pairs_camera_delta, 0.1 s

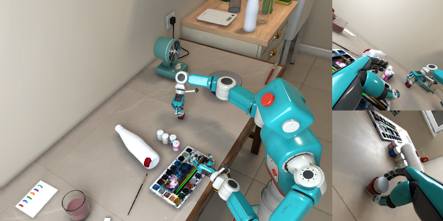R 68 6 1338, 9 74 67, -37 65 -66, 39, tips 10 6 82, 15 56 83, 4 56 83, -6 26 43, -14 26 38. L 137 166 1074, -2 -74 67, 100 -1 1, 52, tips 0 -2 81, 12 -65 82, 2 -63 82, -9 -63 80, -18 -63 71. Camera 966, -7 -72 -69

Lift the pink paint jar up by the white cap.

R: position x=-1 y=-9 z=-8 grip=+1 thumb thumb_x=+0 thumb_y=+0 thumb_z=+0 index index_x=+0 index_y=+0 index_z=+0 middle middle_x=+0 middle_y=+0 middle_z=+0 ring ring_x=+0 ring_y=+0 ring_z=+1 little little_x=+0 little_y=+0 little_z=+1 | L: position x=+0 y=+0 z=+0 grip=-1 thumb thumb_x=-1 thumb_y=+0 thumb_z=+0 index index_x=+0 index_y=+0 index_z=+0 ring ring_x=+0 ring_y=+0 ring_z=+0 little little_x=+0 little_y=-1 little_z=-1
